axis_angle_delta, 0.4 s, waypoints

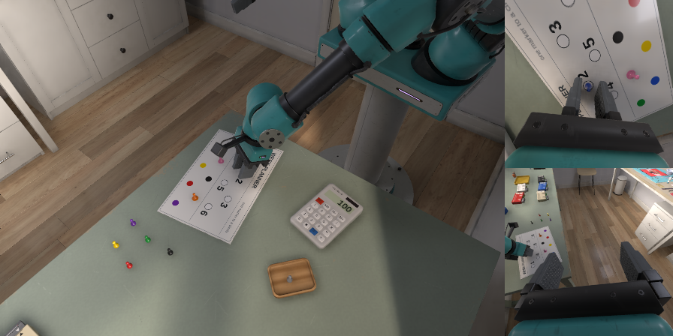R 501 -287 296, 93 -13 -34, -6 -98 20, 94. L 713 -2 30, 33 -10 -94, -29 -96 0, 24. Camera 1040 419 710, -40 -47 -79, -73 68 -4

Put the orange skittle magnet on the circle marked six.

left position: 0.9 -0.2 2.1
